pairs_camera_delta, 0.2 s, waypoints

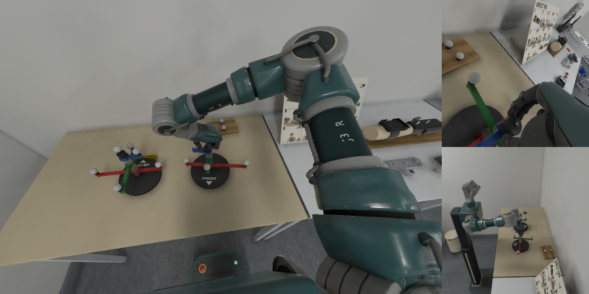R -49 -2 567, 0 61 79, 89 -36 28, 26, tips 15 25 124, 24 65 125, 7 66 125, -10 40 66, -21 39 59. Base. Head -8 52. Camera 632, 0 -61 -79

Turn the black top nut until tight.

position x=+0 y=-1 z=+0 rotation rx=-0.1 ry=-2.5 rz=-3.1 grip=-1 thumb thumb_x=+0 thumb_y=-2 thumb_z=+0 index index_x=+0 index_y=-5 index_z=+0 middle middle_x=+0 middle_y=+1 middle_z=+0 little little_x=+0 little_y=+1 little_z=-1 | base forward=+0 left=+0 turn_left=+0.0 | head pan=+0.1 tilt=+0.0
